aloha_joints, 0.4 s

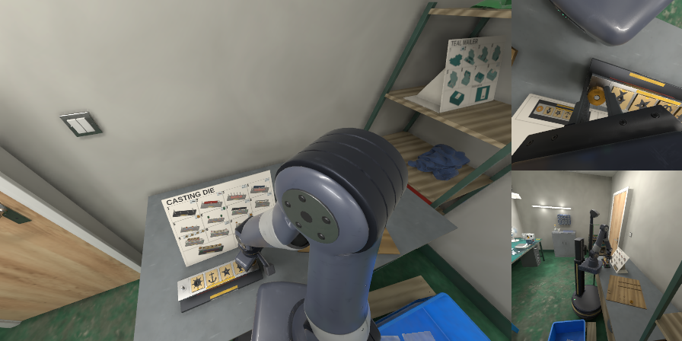R joints -52 26 126 0 28 168, 223 212 99, 0 0 -100, -90 44 0, 29. Torso joints 537. Base. Head 9 45. Camera 20 167 765, 70 11 -71, 16 -99 0
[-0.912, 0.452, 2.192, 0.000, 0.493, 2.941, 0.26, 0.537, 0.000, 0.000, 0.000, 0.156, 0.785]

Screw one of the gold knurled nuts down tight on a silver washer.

[-0.910, 0.453, 2.192, 0.001, 0.493, 2.536, 0.36, 0.537, 0.000, 0.000, 0.000, 0.157, 0.785]
